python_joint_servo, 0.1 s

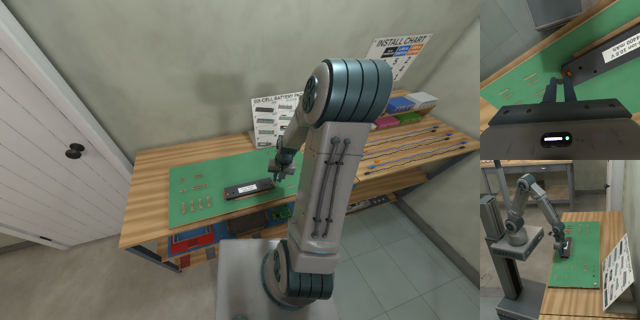R joints 4 22 -2 129 1 28 3, 436 -39 84, 0 0 -100, 17 98 0, 13. Torso joints 551. Base. Camera 2 148 720, 66 -1 -75, -2 -100 0
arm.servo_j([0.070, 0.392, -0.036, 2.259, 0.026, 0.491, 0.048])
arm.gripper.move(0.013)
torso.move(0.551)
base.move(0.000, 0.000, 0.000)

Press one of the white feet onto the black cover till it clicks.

arm.servo_j([0.043, 0.397, 0.043, 2.282, -0.039, 0.463, -0.089])
arm.gripper.move(0.000)
